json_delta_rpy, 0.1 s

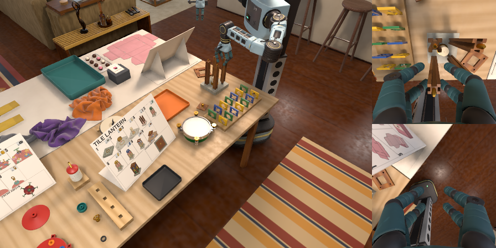R 379 -320 275, 1 0 -100, -31 -95 -1, 36, tips 19 -26 131, 19 26 131, -19 26 131, -19 -25 131. L 383 203 219, 0 0 -100, 48 -87 0, 36, tips 19 26 131, 19 -26 131, -19 -15 130, -19 16 130. Base. Camera 979 1539 1157, -17 -67 -72, -97 26 -1

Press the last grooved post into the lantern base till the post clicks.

{"left": {"position": {"x": 0.5, "y": -0.2, "z": -2.1}}}
